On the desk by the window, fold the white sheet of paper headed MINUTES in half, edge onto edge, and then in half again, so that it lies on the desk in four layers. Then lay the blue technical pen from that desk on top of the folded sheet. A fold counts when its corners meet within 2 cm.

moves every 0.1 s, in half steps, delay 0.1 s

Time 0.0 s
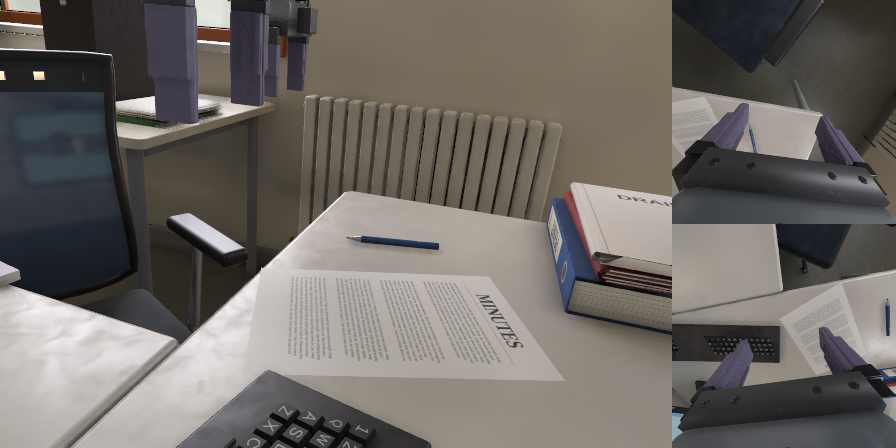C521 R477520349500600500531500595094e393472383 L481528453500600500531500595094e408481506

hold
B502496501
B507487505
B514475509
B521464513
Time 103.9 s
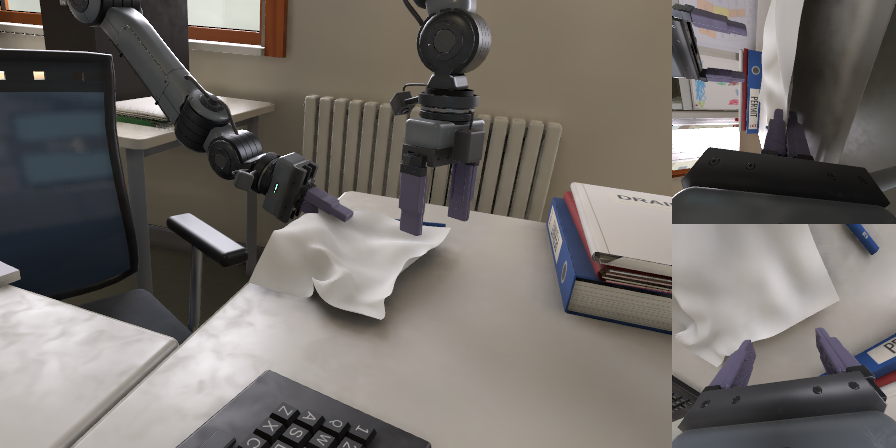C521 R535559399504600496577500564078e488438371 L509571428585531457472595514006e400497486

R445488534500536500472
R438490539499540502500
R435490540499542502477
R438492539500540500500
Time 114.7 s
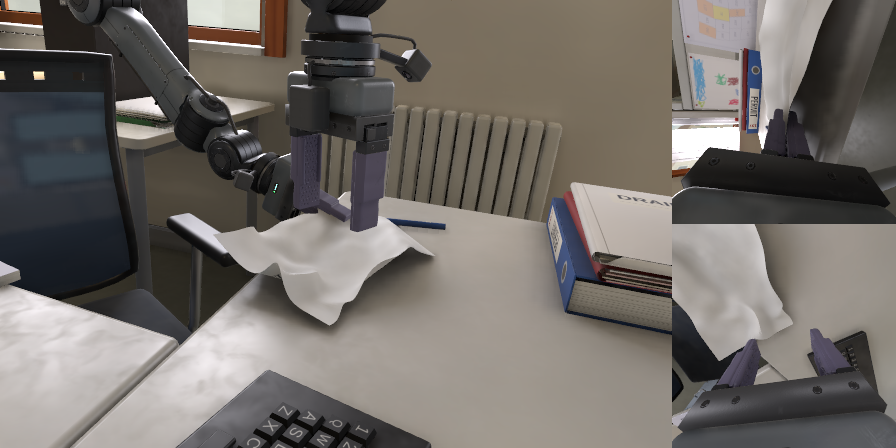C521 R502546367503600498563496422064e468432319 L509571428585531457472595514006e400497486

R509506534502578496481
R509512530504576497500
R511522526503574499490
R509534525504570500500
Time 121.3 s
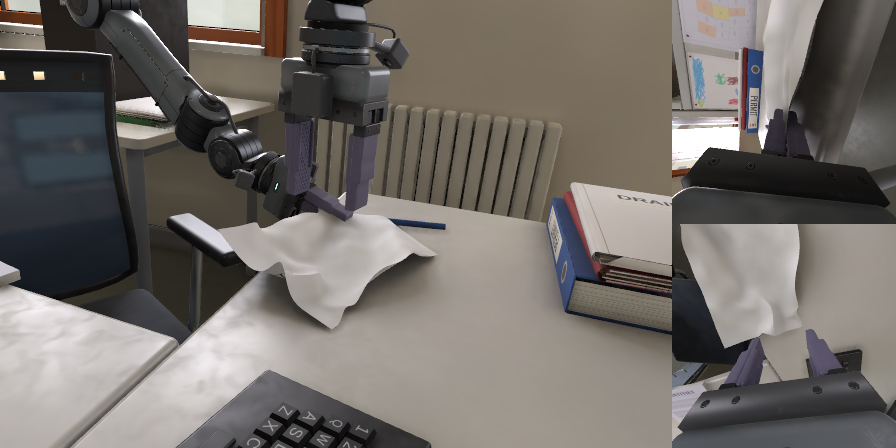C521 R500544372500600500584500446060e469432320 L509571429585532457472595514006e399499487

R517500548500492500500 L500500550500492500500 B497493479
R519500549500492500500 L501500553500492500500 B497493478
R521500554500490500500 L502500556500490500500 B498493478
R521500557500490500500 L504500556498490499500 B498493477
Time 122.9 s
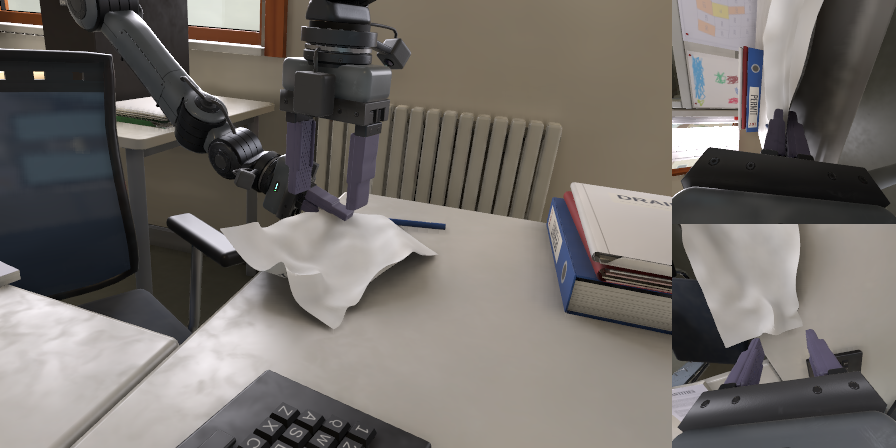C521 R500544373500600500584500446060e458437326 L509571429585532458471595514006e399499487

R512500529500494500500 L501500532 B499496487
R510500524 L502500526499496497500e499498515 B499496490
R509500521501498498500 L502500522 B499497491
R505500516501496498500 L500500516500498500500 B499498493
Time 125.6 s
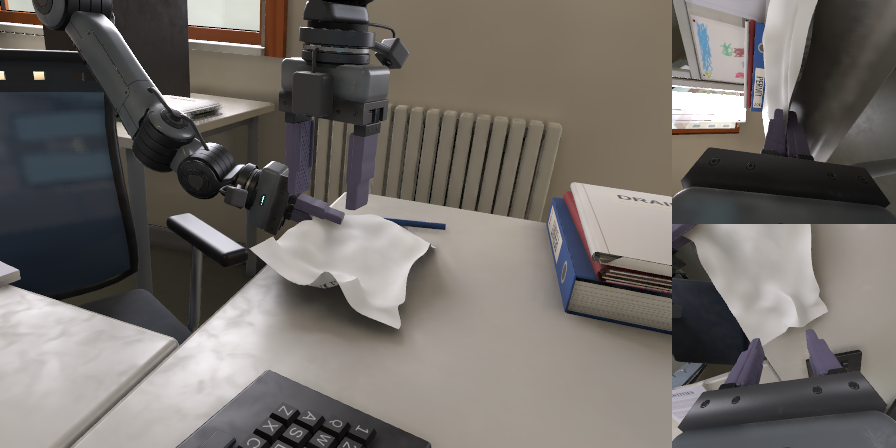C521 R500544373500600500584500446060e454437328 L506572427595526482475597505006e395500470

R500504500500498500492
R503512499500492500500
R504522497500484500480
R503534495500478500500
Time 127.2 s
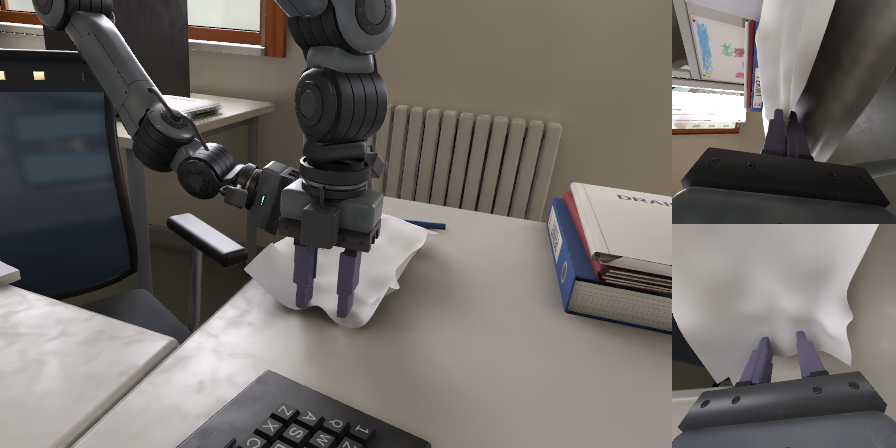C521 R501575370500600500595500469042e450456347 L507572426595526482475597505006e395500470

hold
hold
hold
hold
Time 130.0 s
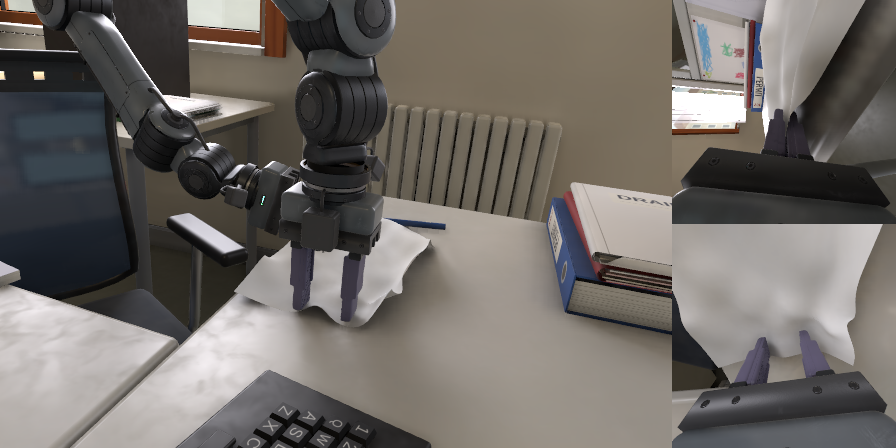C521 R501575370500600500595500469043e450456348 L507572426595526482475597505006e395500470

hold
hold
hold
hold
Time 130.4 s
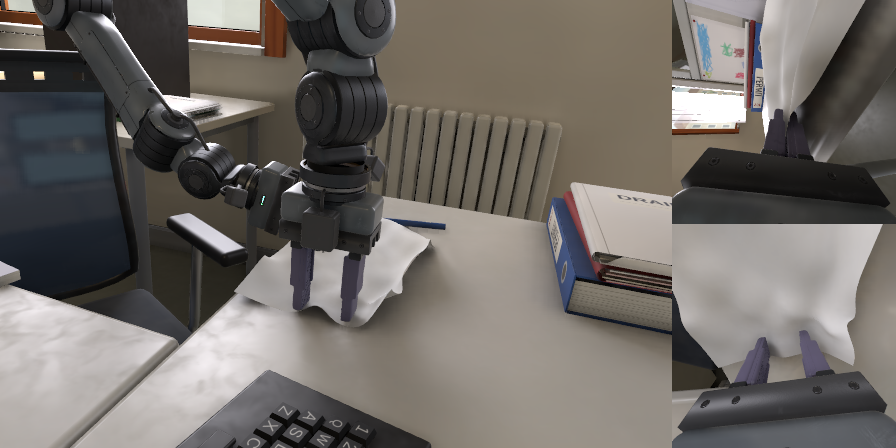C521 R501575370500600500595500469043e450456348 L507572426595526482475597505006e395500470

hold
hold
hold
hold
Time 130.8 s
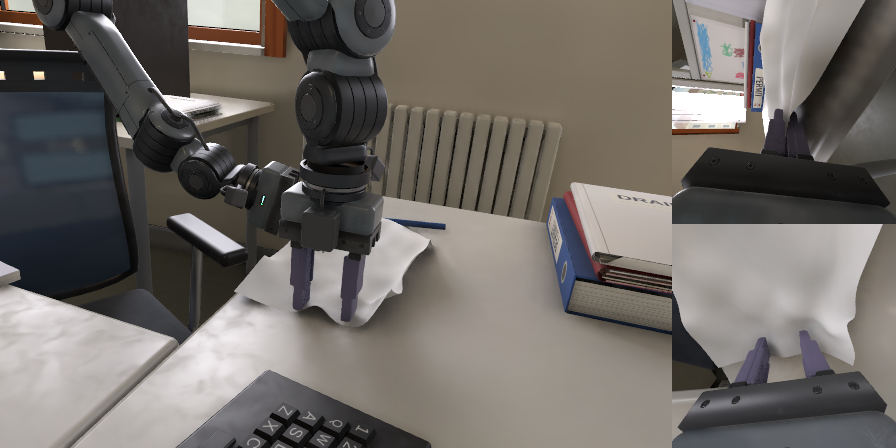C521 R501575370500600500595500469043e450456348 L507572426595526482475597505006e395500470

hold
hold
hold
hold
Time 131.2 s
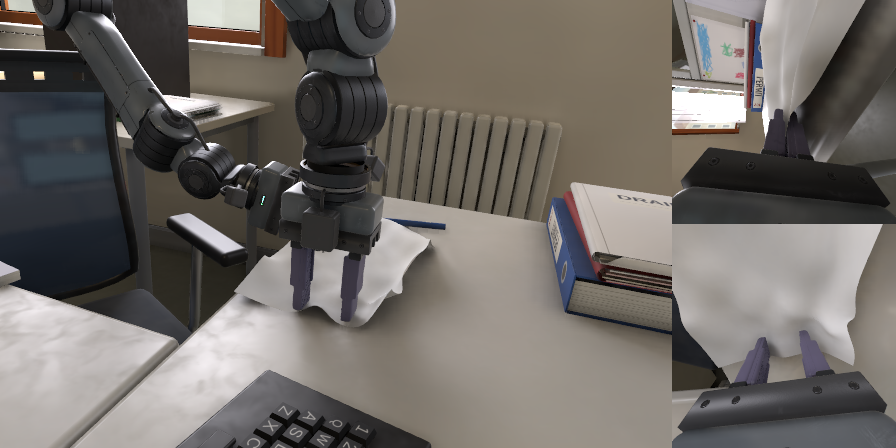C521 R501575370500600500595500469043e450456348 L507572426595526482475597505006e395500470

hold
hold
hold
hold
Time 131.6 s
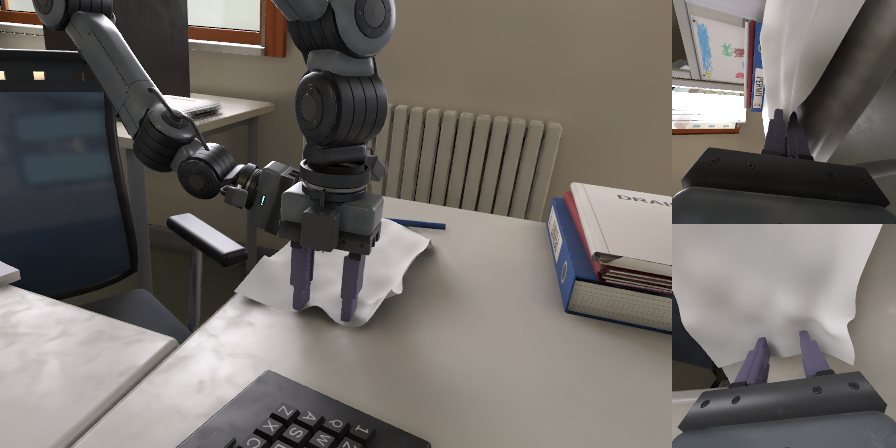C521 R501575370500600500595500469043e450456348 L507572426595526482475597505006e395500470

hold
hold
hold
hold
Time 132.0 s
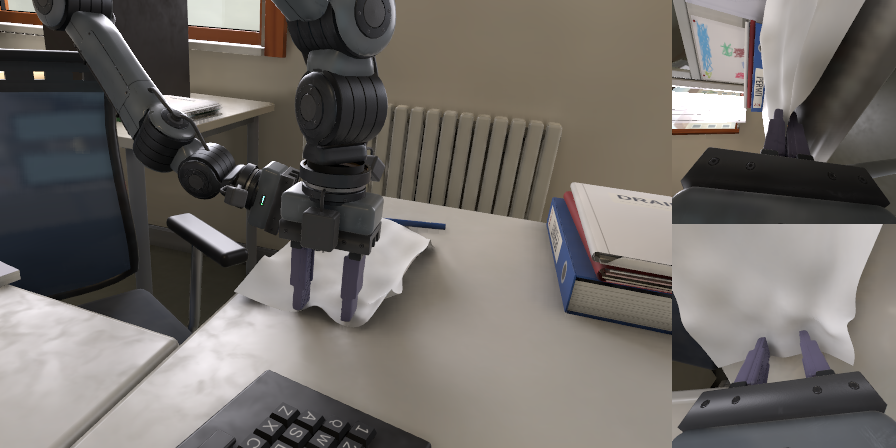C521 R501575370500600500595500469043e450456348 L507572426595526482475597505006e395500470

R498506499501500498514
R496506498
hold
hold
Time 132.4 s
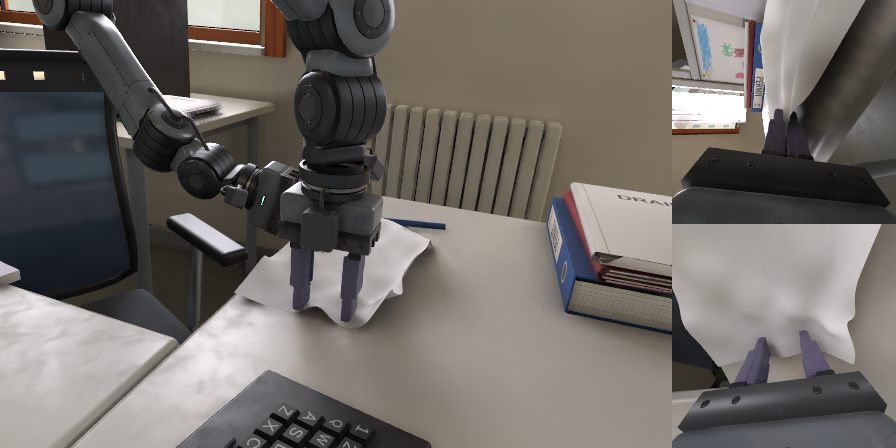C521 R501575370500600500595500469044e450456347 L507572426595526482475597505006e395500470

hold
R499504497
R499504497499500502516
hold
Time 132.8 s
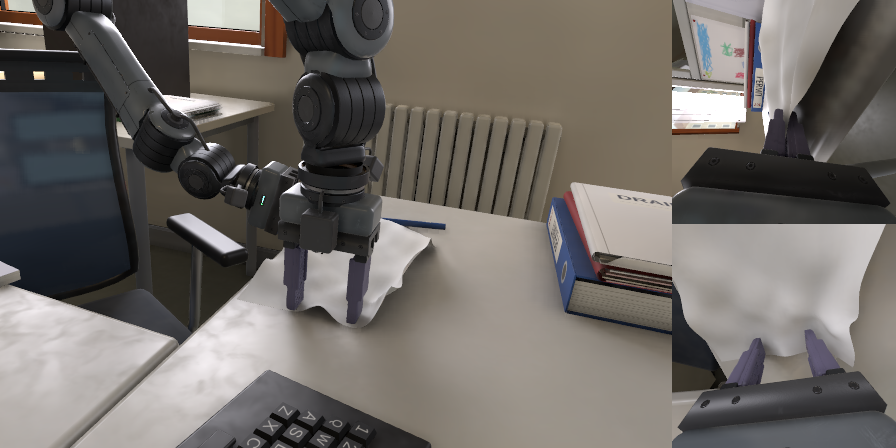C521 R501575370500600501595500469064e450456346 L507572426595526482475597505006e395500470

R497504496
hold
R497504496498502499514
hold
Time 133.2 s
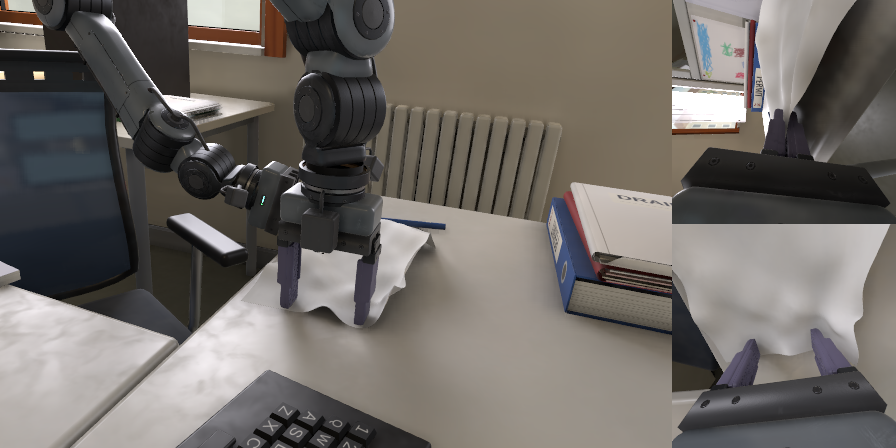C521 R501575370500600500595500470079e450456347 L507572426595526482475597505006e395500470

R496504495
hold
R496504495499500502508
hold
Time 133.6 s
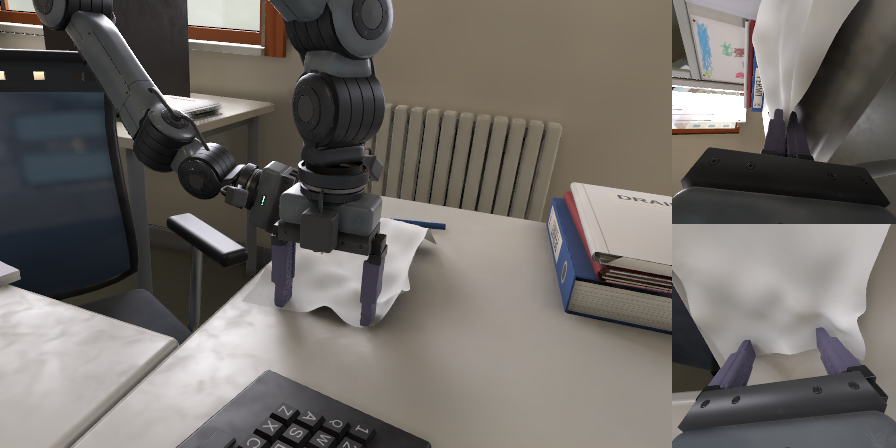C521 R501575370500600500595500470092e450456346 L507572426595526482475597505006e395500470

R498504495
hold
hold
hold
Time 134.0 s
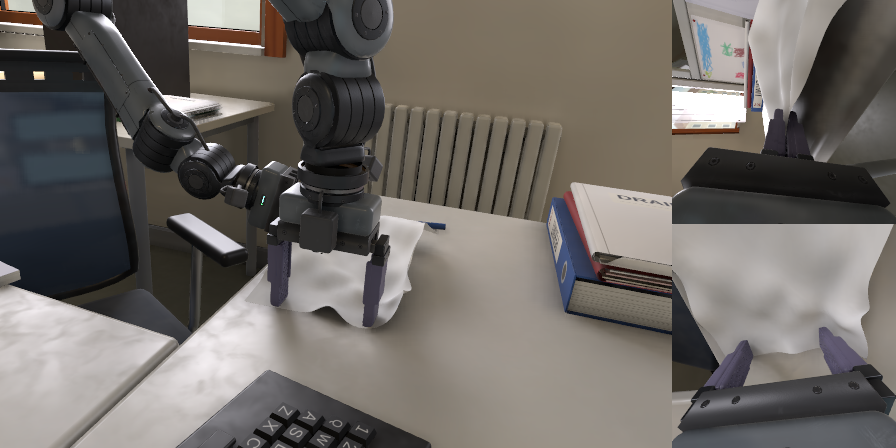C521 R501575370500600500595500470093e450456346 L507572426595526482475597505006e395500470

hold
R498492495500502500497
R497478496501502498492
R498460495503504495500
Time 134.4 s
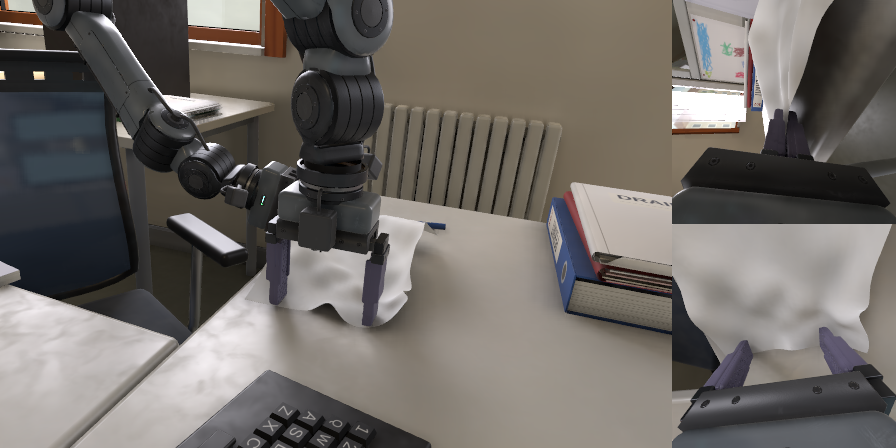C521 R501574369501600501595500469094e450456345 L506572427595526482475597505006e395500470

R498448495507504490490
R499442488511506488493
R499444486516510488480
R503448486519512485500
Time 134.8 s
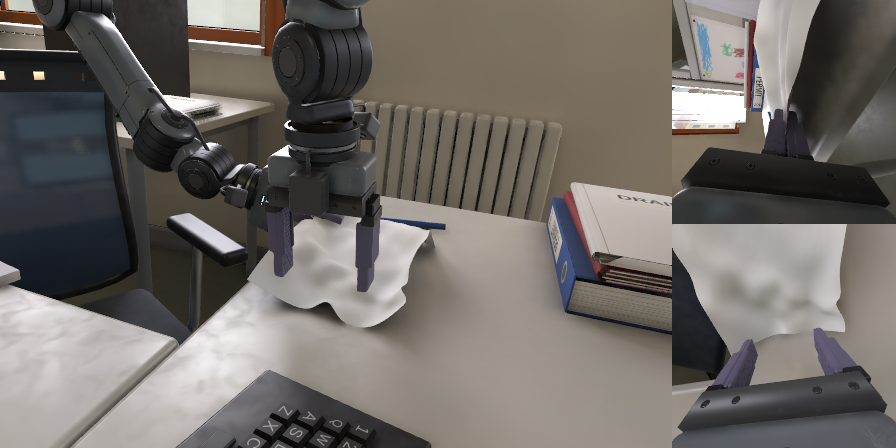C521 R500563367508599507594494465073e451447328 L506572427595526482475597505006e395500470

R510454482523514483477
R519460478530518482500
R522468476533520481474
R525480475535520482500
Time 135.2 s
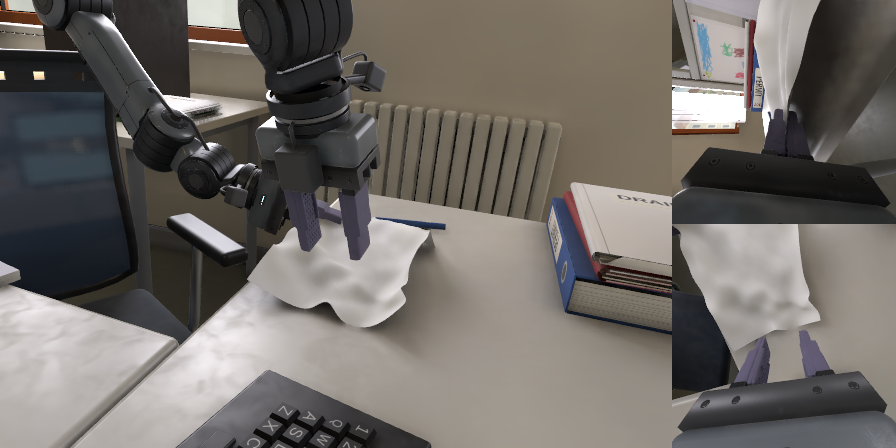C521 R503553363523594524587491452036e444443309 L506572427595526482475597505006e395500470

R526490478536522483480
R526498478535522485500
R525502479533518486490
R520506484526514489500
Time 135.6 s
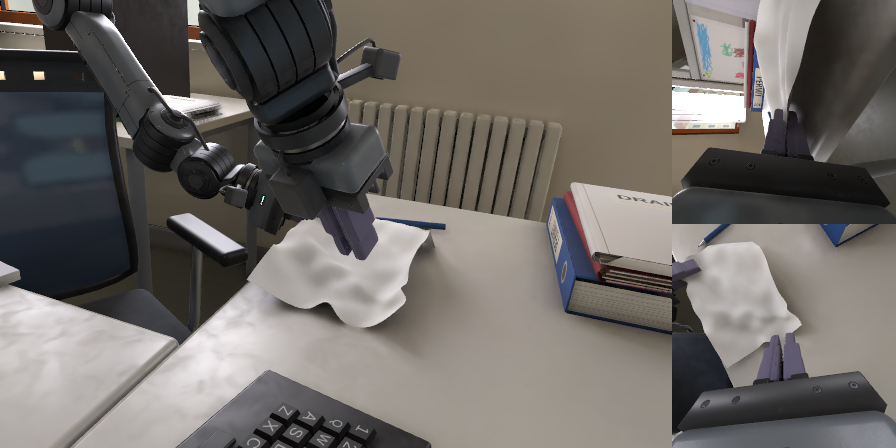C521 R509551358539582542578495437001e433447297 L506572427595526482475597505006e395500470

R513506489520512493500
R508504493512506495500
hold
L500500500
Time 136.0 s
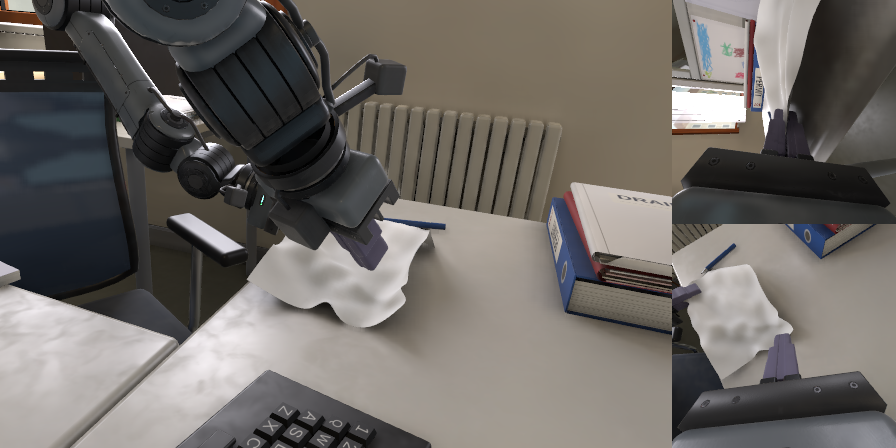C521 R512552356546574549573500432000e428452295 L506572427595526482475597505006e395500470

hold
hold
hold
R501508512504502497500
R505516525507502495500
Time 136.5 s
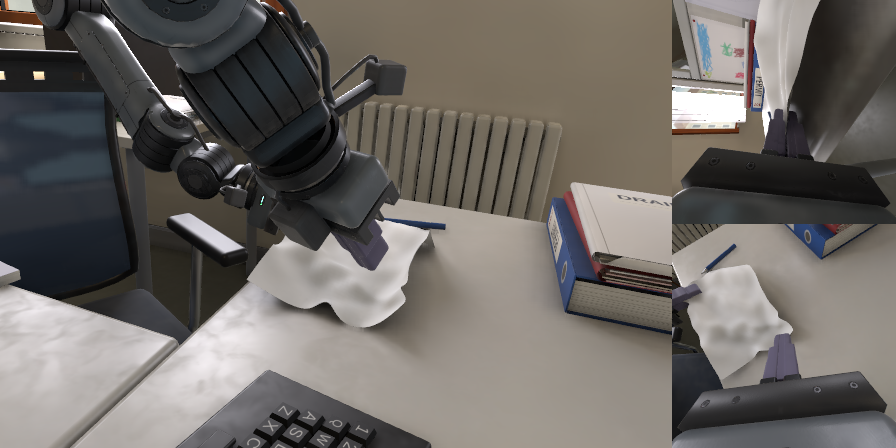C521 R512552356546574549573499432000e428452295 L506572427595526482475597505006e395500470

R505528537508500493500
R506538540509500491500
R506550535509500491500
R508558527507500490500
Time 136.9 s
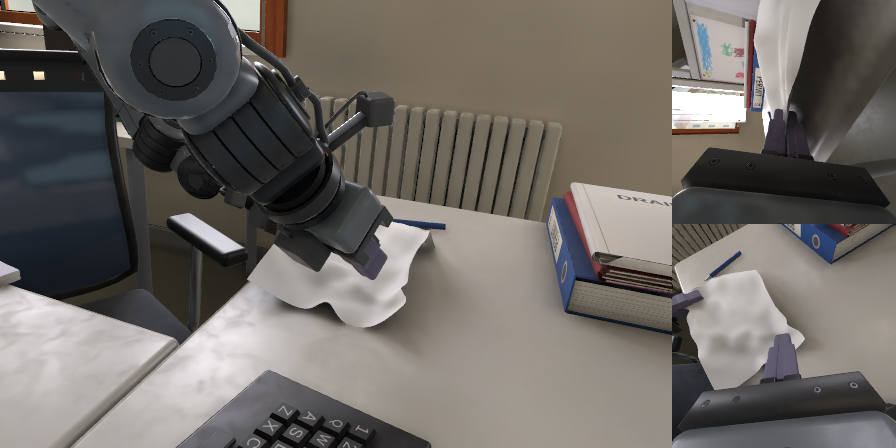C521 R513559364550568554573500432000e428459300 L506572427595526482475597505006e395500470

R508556515506500494500
R505550507
R504538500
R503526499
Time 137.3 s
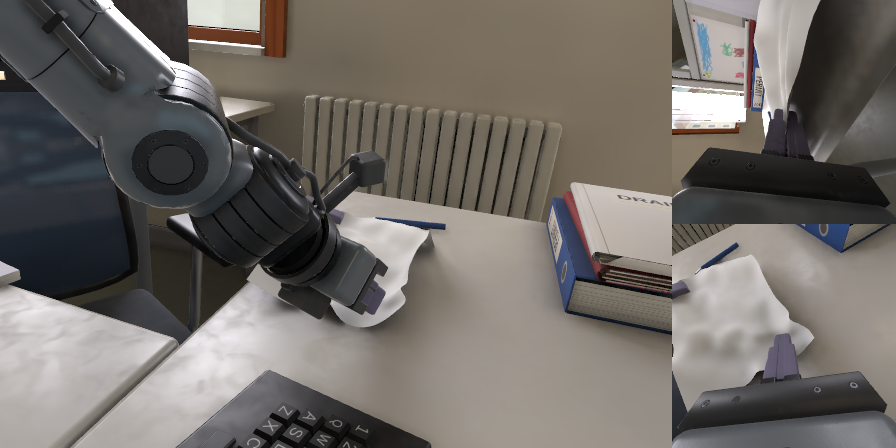C521 R514571367552564556573500432000e428468311 L506572427595526482475597505006e395500470

R500514500 Le495500493
R500504500 Le488498484
Le485498478
L500500500e484498475
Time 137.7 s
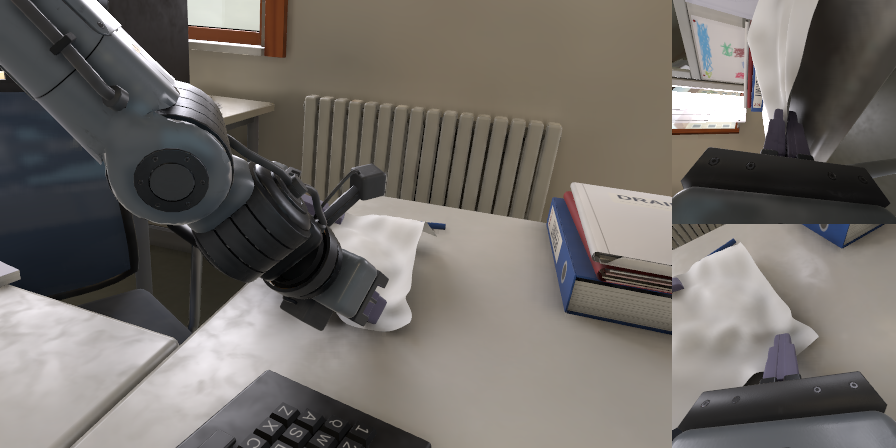C521 R515573367552564556573500432000e429471315 L506572427595526482475597505006e393500468

L500494500508500498500e488498480
L498486499520500493500
L499476497537500486500
L499468493551500482500
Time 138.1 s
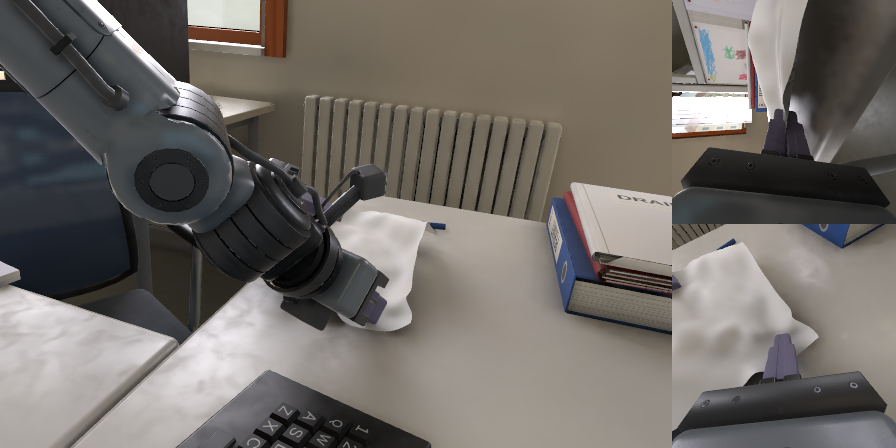C521 R515573367553564556573500432000e429471315 L506570426596524484478596516006e391499464

L499462490560500478500
L496460486566500474500
L495460484569500474500
L494458478569502474500
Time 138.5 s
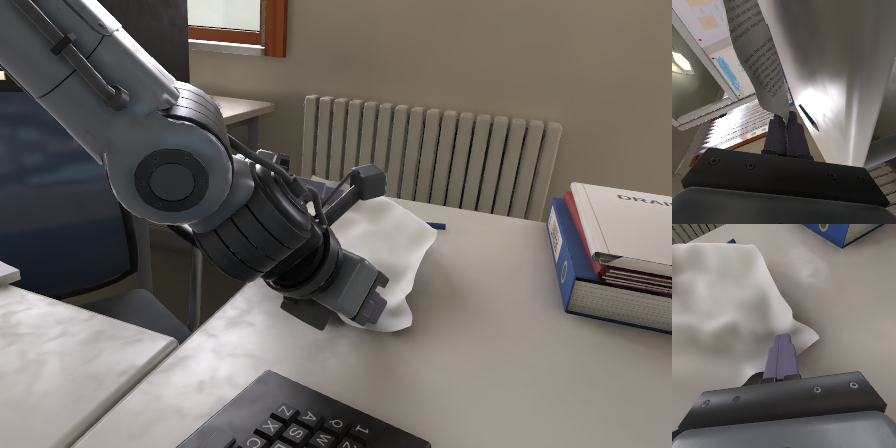C521 R515573367553564556573500432000e429471315 L506561424599512493494581559006e391499462

L491460475569502474500
L491464470569502474500
L489468465570504476500
L489470465570504476500
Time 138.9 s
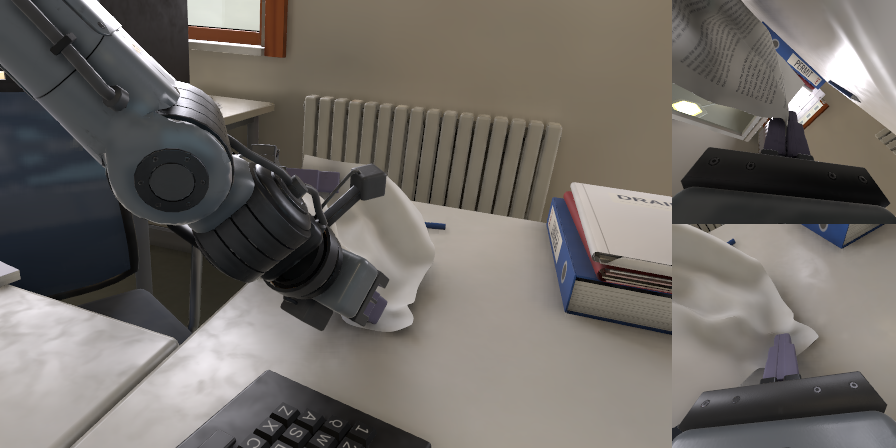C521 R515573367553564556573500432000e429471315 L504553418600496493508540591006e394499459

L488474464568504475500
L487478457568504475500
L484486453569504478500
L485492451568506480500
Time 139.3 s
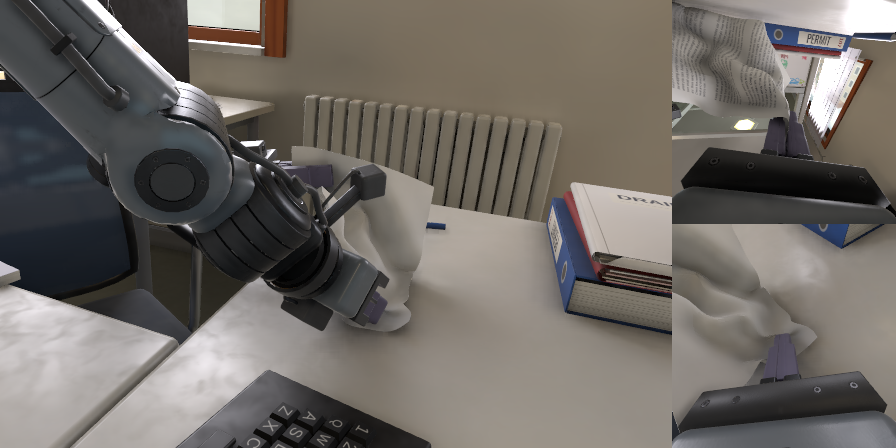C521 R515573367553564556573500432000e429471315 L501547409597484485513486598006e399499457

L484496450565506481500
L483498448564506482500
L482502445563506484500
L482506445564506487500
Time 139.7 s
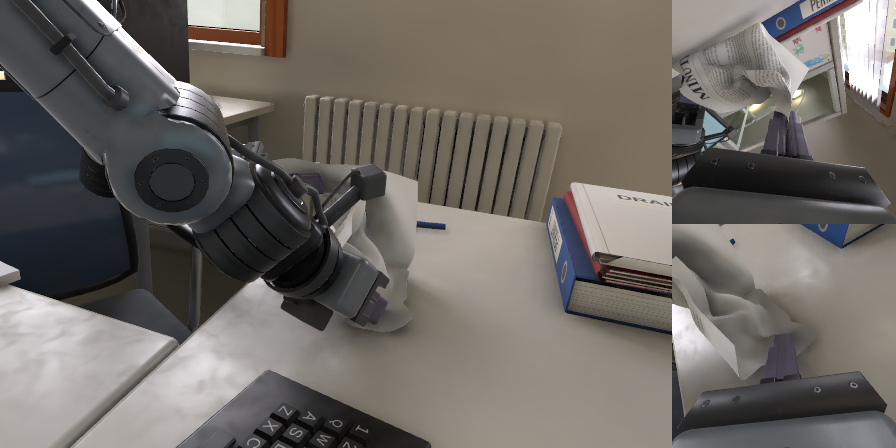C521 R515573367553564556573500432000e429471315 L498546397594481472511439579006e404498455

L482512445561506488500
L482520445559506491500
L482526445556506494500
L484532453548506496500
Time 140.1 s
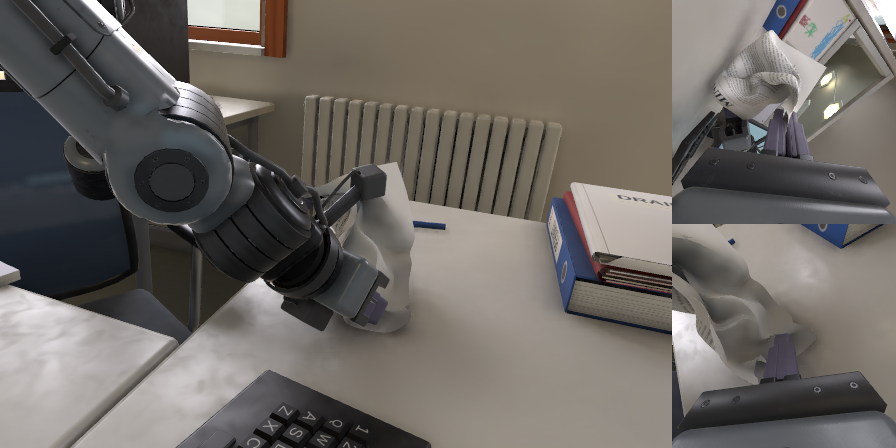C521 R515573367553564556573500432000e429471315 L494549385591488461507410543007e408498455

L489534462538504498500
L494524477522504501500
hold
L501506503
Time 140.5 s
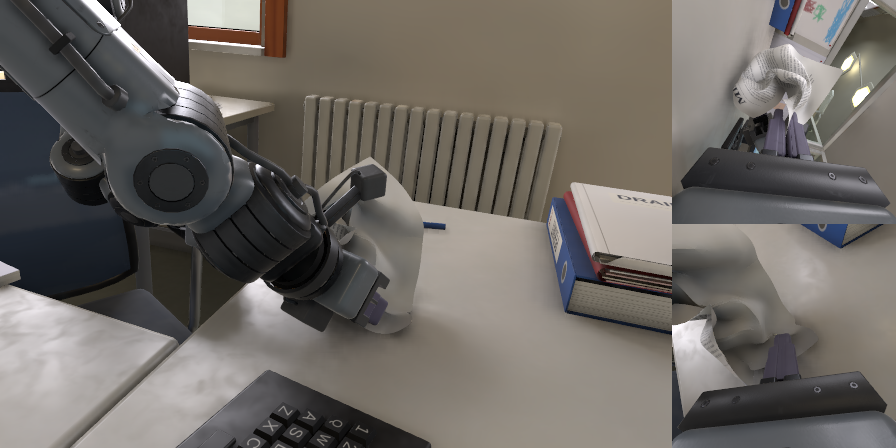C521 R515573367553564556573500432000e429471315 L492554379590495456505402520007e409496450

L501504503499500502500
hold
L500502500
hold
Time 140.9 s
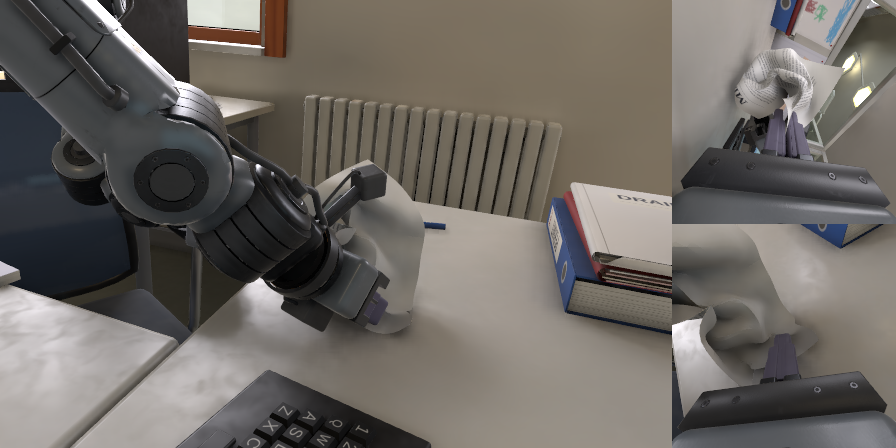C521 R515573367553564556573500432000e429471315 L492554379590496456505402520006e409496450

L501496507494500503500
L505486516484500505500
L509478530472498505500
L510470540460496506500
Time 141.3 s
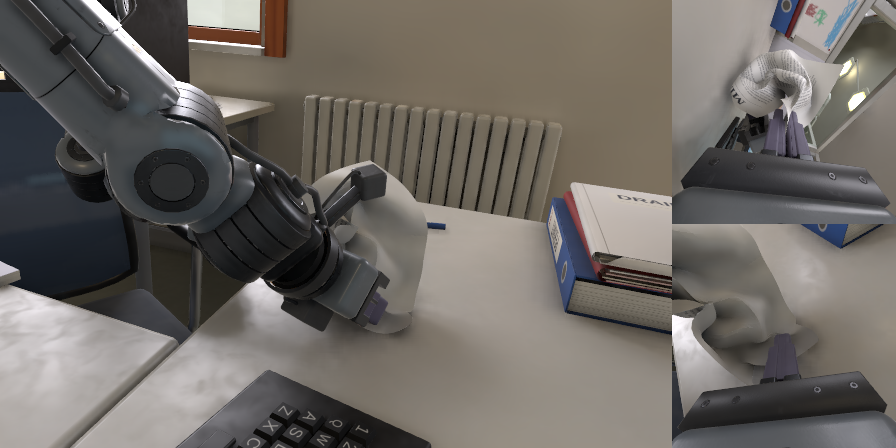C521 R515573367553564556573500432000e429471315 L493552381590494457507404529006e409497453

L515470549451494506500
L515472556446494507500
L517480557440494511500
L516488559438492514500
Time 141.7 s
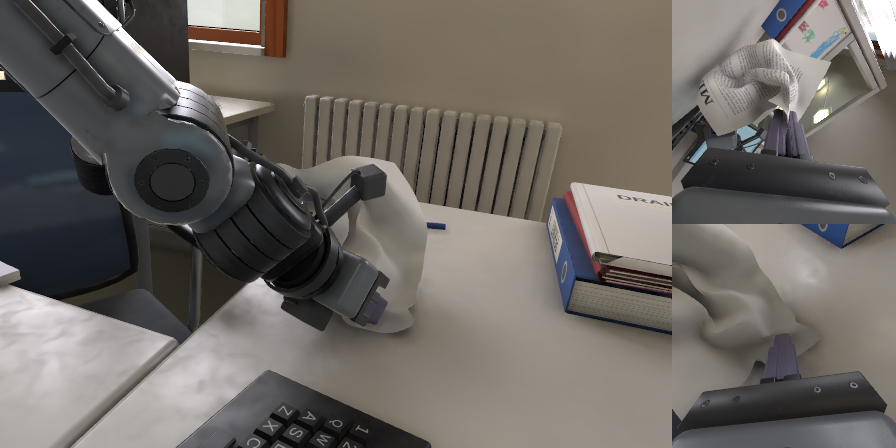C521 R515573367553564556573500432000e429471315 L496546392592484465511422562006e406499459

L516496554437492516500
L515500556436494518500
L516500554433494518500
L514504553432492520500
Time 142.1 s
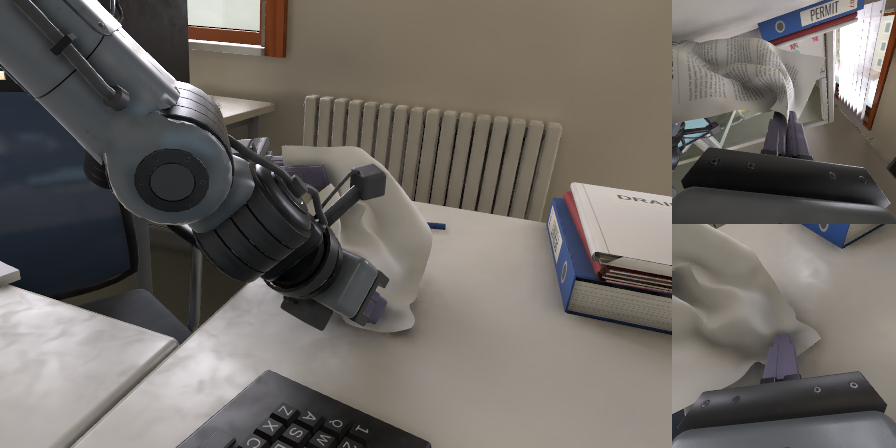C521 R515573367553564556573500432000e429471315 L500545404596482478514463592006e402499459

L513508548436492522500
L510514540438494521500
L508516532448496517500
L506514522458498514500
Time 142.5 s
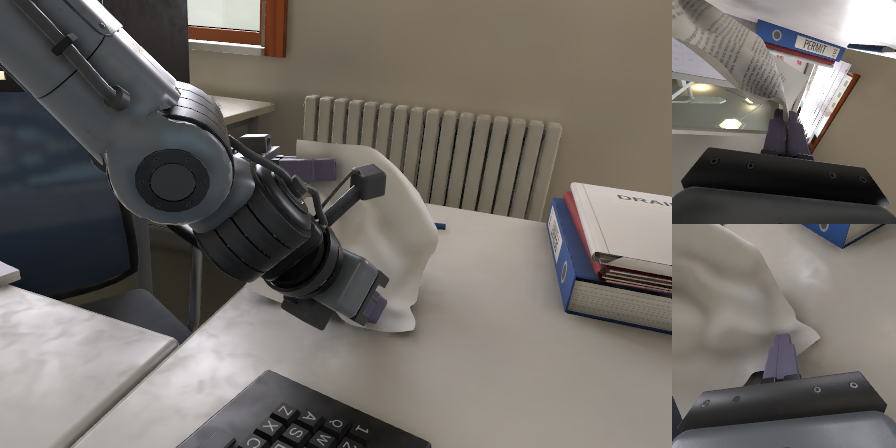C521 R515573367553564556573500432000e429471315 L503547414599490490511512599006e395499460

L503510515475498509500
hold
hold
L499500502500500500500
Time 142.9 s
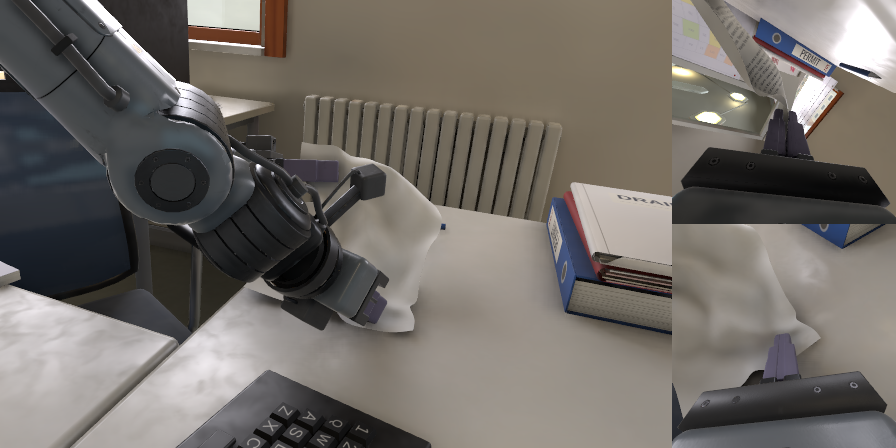C521 R515573367553564556573500432000e429471315 L504549417600494492509528596006e393499460

hold
hold
hold
hold
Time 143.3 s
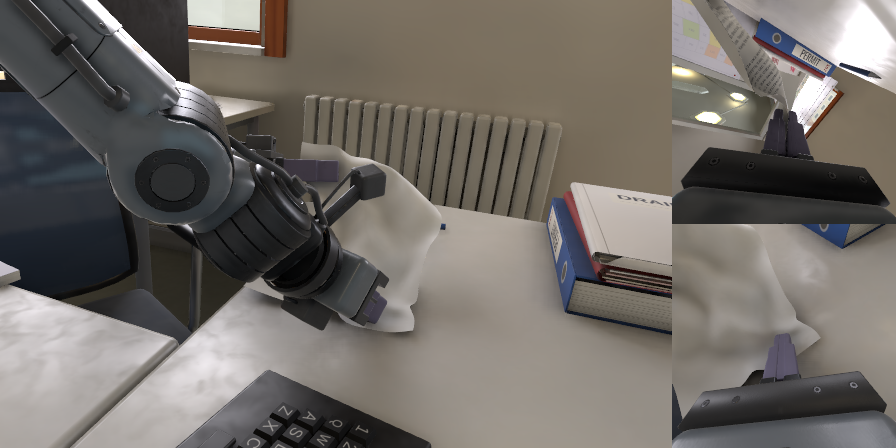C521 R515573367553564556573500432000e429471315 L504549417599494492509528596006e393499460

hold
L500506504488500505500
L501514510475498509500
L503522515464498512500
L504526518455498516500e494502506
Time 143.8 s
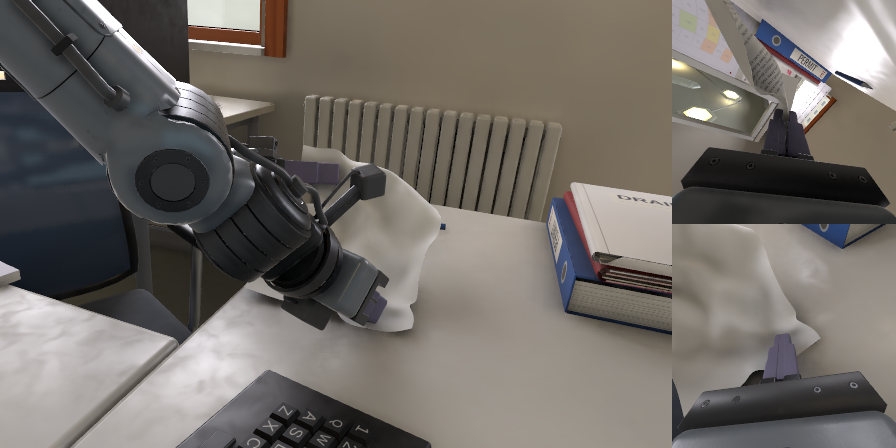C521 R515573367553564556573500432000e429471315 L504551418600497493507540591006e392499460

L505530521447498519500e491502509
L505534521444498520500
L504536518443500521500
L501538519443500521500
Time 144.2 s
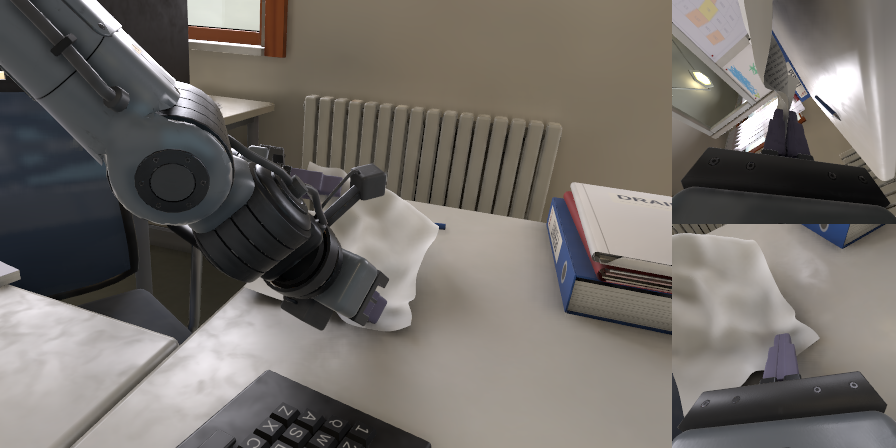C521 R515573367553564556573500432000e429471315 L505558422599509493498574568006e391499461

L501540519443498521500
L503538515444498520500
L503538511448498520500
L501536510453500520500
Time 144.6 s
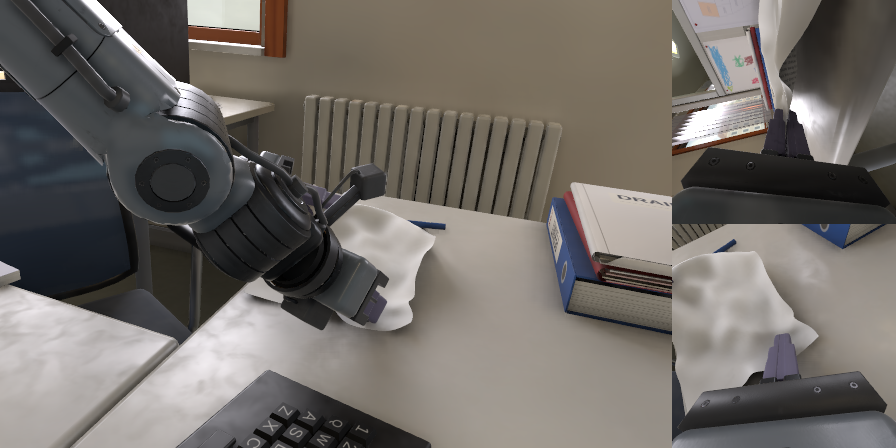C521 R515573367552564556573500432000e429471315 L506566425597520488485594531006e389499462

L500530509462500516500
R497502496 L499522506471500512500
R494492490 L500512504
R492474485499500502510 L499504502496500503500
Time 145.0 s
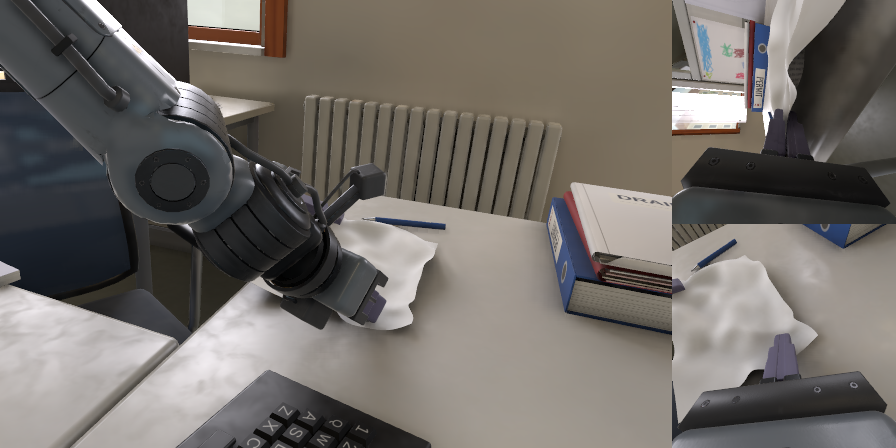C521 R515572367552564556573500432000e429471315 L506572427595526482474597505006e390499463

R491454486498494504509 L499500497
R490442490499488506530
R485436494498476508500
R479438500497466510539
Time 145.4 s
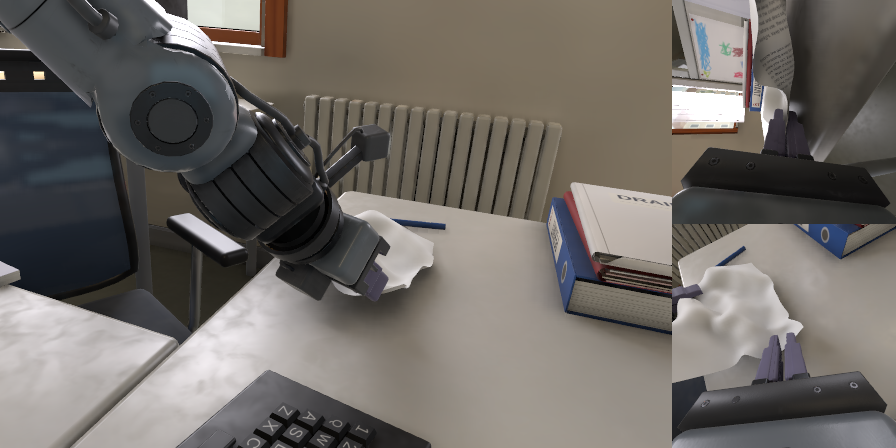C521 R512562365547566559577502437010e428463305 L506572427595527482474596505006e390499463

R482446513494462506500
R485460524495460502536
R489472528494466499500
R496482525495474497500
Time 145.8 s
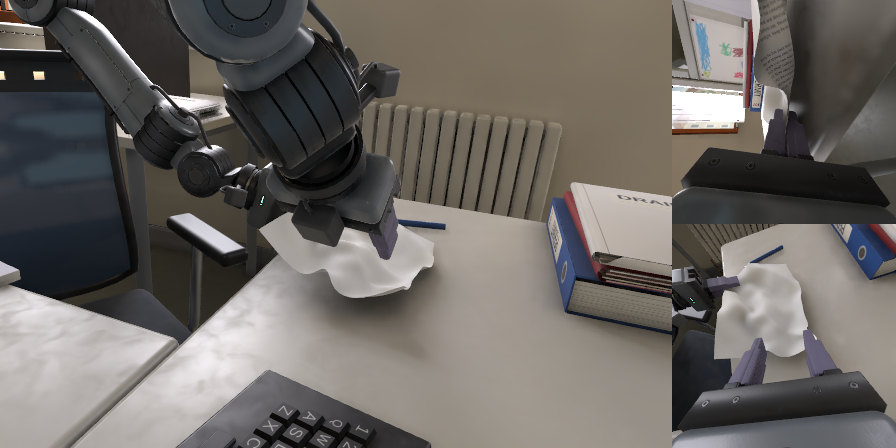C521 R509551368527570566592502460059e434452302 L506572427595527482474596505006e390499463

R499492515498484499500
hold
hold
hold
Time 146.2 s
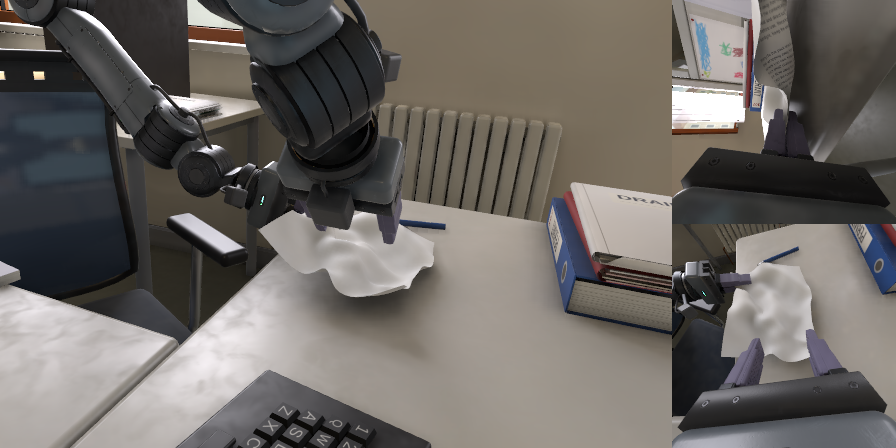C521 R508550370521571567595501469060e438449304 L506572427595527482474596505006e390499463

R499500502
hold
hold
hold
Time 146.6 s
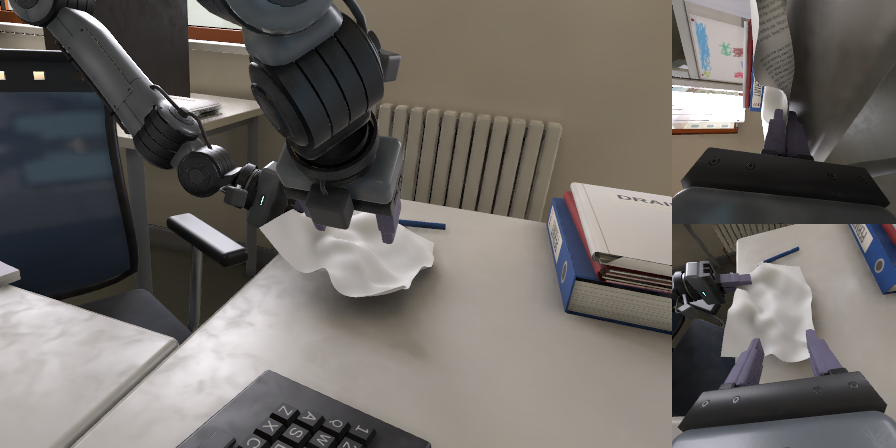C521 R508550370521571567595501469060e438449304 L506572427595527482474596505006e390499463

hold
hold
hold
hold
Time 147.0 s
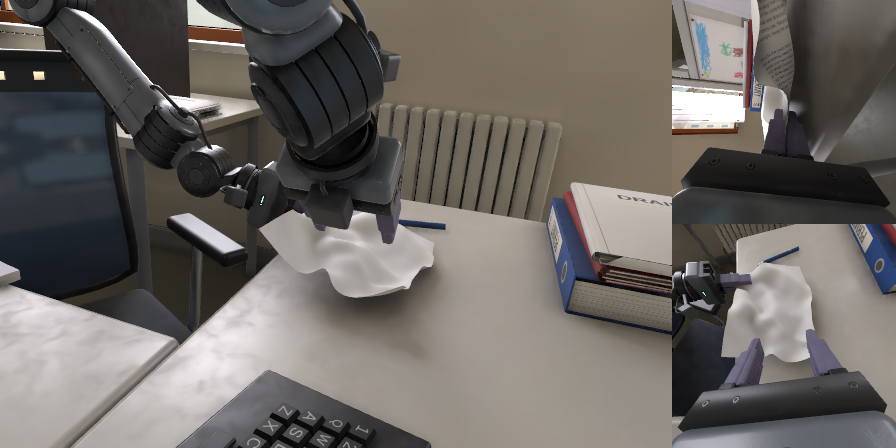C521 R508550370521571567595501469060e438449304 L506572427595527482474596505006e390499463

hold
R500496516502500496495
R504494534505500496486
R504496552509502496500
